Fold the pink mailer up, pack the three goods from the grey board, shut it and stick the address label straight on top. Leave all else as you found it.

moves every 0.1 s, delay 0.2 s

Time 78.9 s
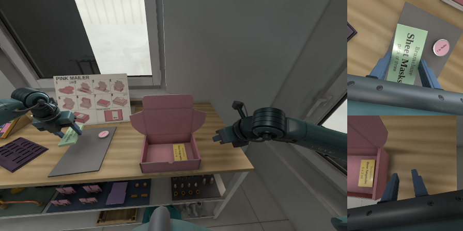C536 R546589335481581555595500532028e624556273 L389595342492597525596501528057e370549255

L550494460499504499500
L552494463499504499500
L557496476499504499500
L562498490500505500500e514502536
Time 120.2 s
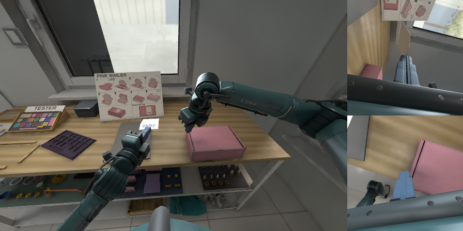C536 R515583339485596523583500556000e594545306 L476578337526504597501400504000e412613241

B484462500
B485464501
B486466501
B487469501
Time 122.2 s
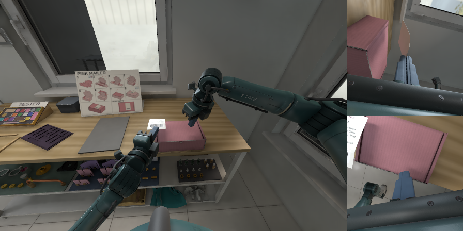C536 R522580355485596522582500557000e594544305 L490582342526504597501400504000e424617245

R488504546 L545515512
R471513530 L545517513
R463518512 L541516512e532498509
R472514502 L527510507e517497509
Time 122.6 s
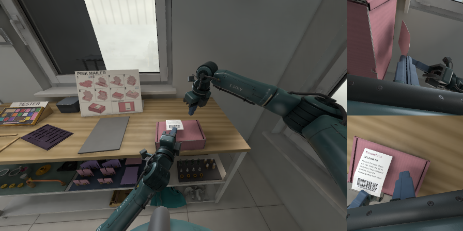C536 R516583370485596522582500557000e583544311 L509588347526504596501400504000e442618249

hold
hold
hold
R500510497 L499508496497501501500
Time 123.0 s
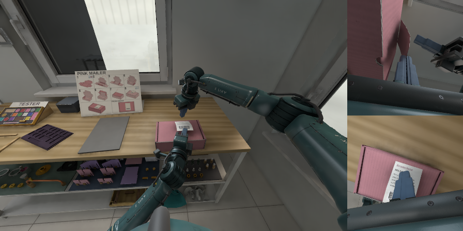C536 R511586371485596523582499557000e578545313 L514590349526504596501400504000e446617251

R500520494500501501500 L498515492494501502500
R500526495 L499517492491501503500
R500525498 L499513495490500503500
R500523499 L500507498
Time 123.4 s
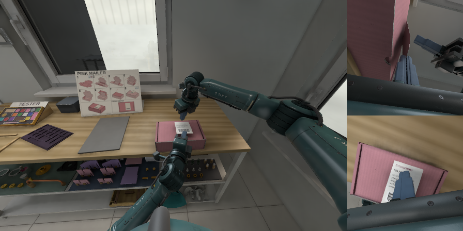C536 R511594369484596523582500557000e579549312 L513595346527513595504401513000e444618250

R500519500
R500511500 L500501500499500500500
hold
hold
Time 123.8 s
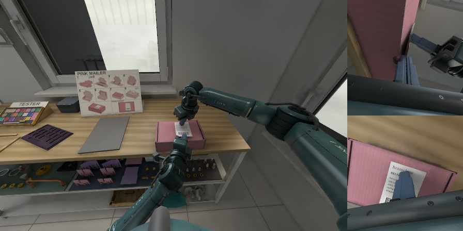C536 R511598369484596523582500557000e580552312 L513596346527517595505401517000e445617251

hold
L500498500500500500510
L500497500500500500509
L500497500
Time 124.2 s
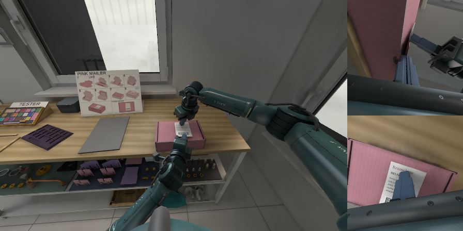C536 R511598369484596523582500557000e580552312 L513596346527517595504402517004e445617251

L499499498
L496498489
L492498477
L487497472
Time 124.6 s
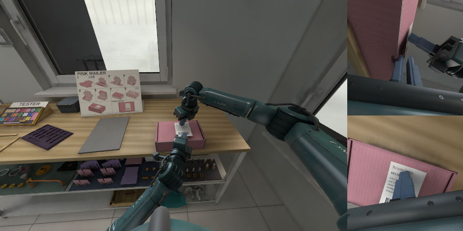C536 R511598369484596523583500557000e580552312 L513595344527517595504402517008e444618250

R500506500 L482496474500501500540
R500498500 L473491485499508501540
R501490498 L466487497498516501540
R501491487 L462484504497519501500
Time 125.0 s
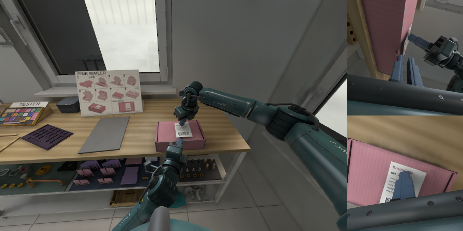C536 R511598369484596523583500556000e580552312 L505593334531518593506402517019e434619244

R502499476 L461484505496518502500
R502509481 L461485507495514503500
R501513493 L461487509495510504500
R500510500 L461488510494508504500
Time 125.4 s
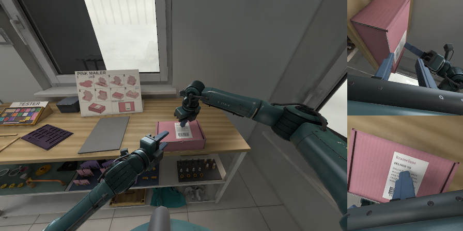C536 R511597362484596523582500557000e584552310 L489587335553524582514403520050e403605253

R500504500 L461489509494508504500
R500496500 L461490510494508504500
R500489498 L461490510494509504500
R501490487 L461489509494509504500
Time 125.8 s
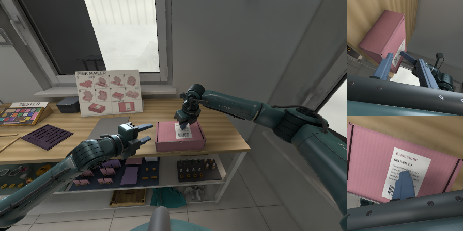C536 R511598362484596523583500557000e584552310 L471582340561535571524406526050e383585255

R502499477 L463489508494508504500
R502510482 L477493505
R500515493
R499511499
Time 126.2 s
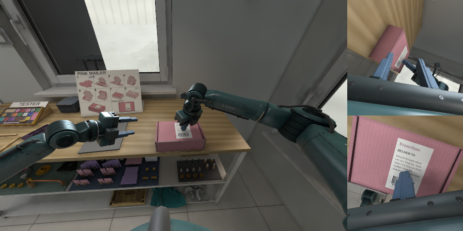C536 R512597355484596523583500556000e587552309 L459578343565542564530409529050e373568253

R500504500 L501500500
R500496499
R500488497
R500489487
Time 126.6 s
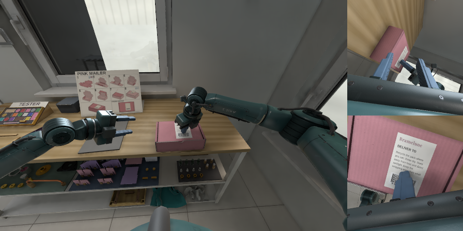C536 R512598355484596523583500556000e588553308 L459578343565542563530409530050e373568253

R502499477
R502510481
R501514493e503503498
R500511499
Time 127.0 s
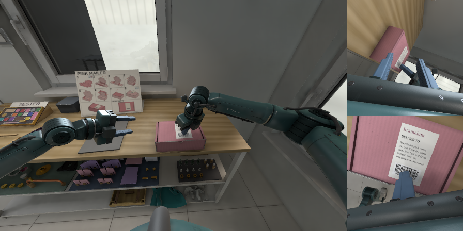C536 R512597348484596523582500557000e590552307 L459578343565542563530409529050e373569253

R500503500
R500495500
R501483500500500500540
R507466500502502501540
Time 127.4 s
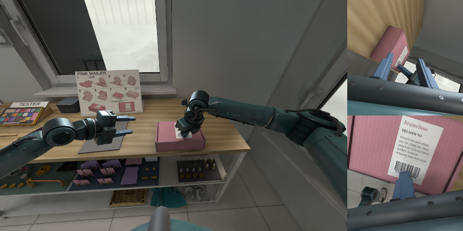C536 R512598348484596523583500556000e591552307 L459578343565542563530409530050e373569253

R516458499504505502540
R532466499505506503539
R546479498504506502500
R553485497504506502500
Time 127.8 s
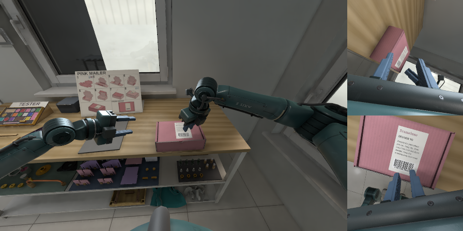C536 R522584347483594530586499551034e597547304 L459578343565542563530409529050e373569253

R554485497504506503500
R554486497504506503500
R551487498504505502500
R531492499503503501500
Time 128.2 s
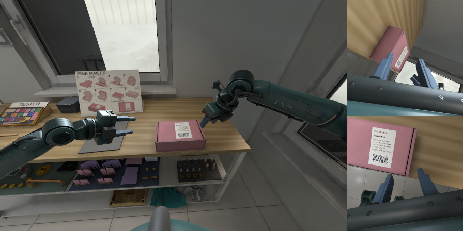C536 R545577346482591537590500543050e615546289 L459578343565542563530409529050e373569253

R511497500
hold
R500501500
hold
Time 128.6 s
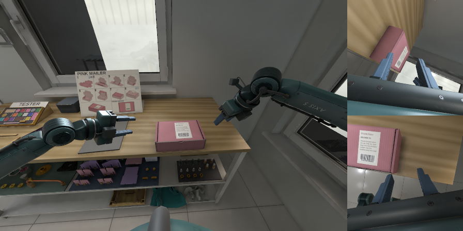C536 R550576346482590539591500542050e620545283 L459578343565542563530409530050e373569253

hold
hold
L501499500
hold
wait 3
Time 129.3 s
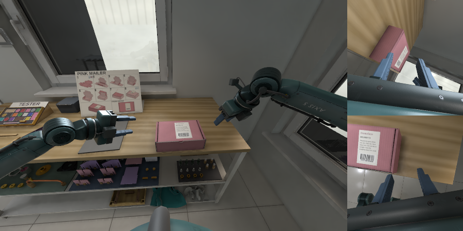C536 R550576346482590539591500542050e620545283 L459578343565542563530409529050e373569253

hold
hold
hold
hold
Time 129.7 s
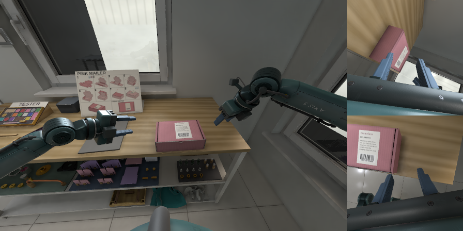C536 R550576346482590539591500542050e620545283 L459578343565542563530409529050e373569253

hold
hold
hold
hold
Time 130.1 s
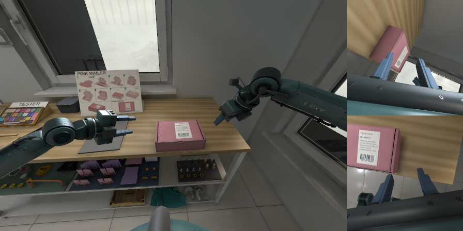C536 R550576346482590539591500542050e620545283 L459578343565542563530409529050e373569253

done
